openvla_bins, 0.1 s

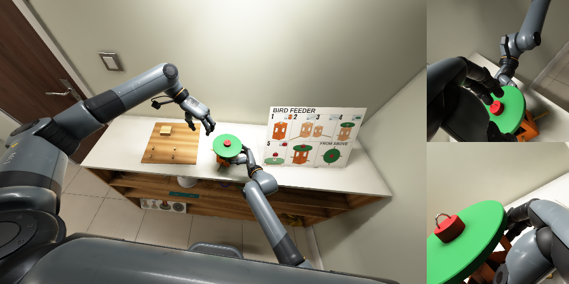R 94 57 738, -79 -12 60, 51 -68 53, 75, tips 17 0 124, 28 91 125, 6 91 124, -16 85 120. L -51 -51 620, 13 66 74, -90 -23 37, 53, tips 17 -12 124, 27 -81 124, 6 -82 125, -13 -40 66. Head 7 52. Camera 692, 0 -62 -78

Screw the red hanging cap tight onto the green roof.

128 128 128 128 128 128 254 128 127 128 128 130 128 128 130 128 128 131 128 128 128 128 128 128 128 140 128 128 128 128 128 128 128 128 128 128 128 128 128 128
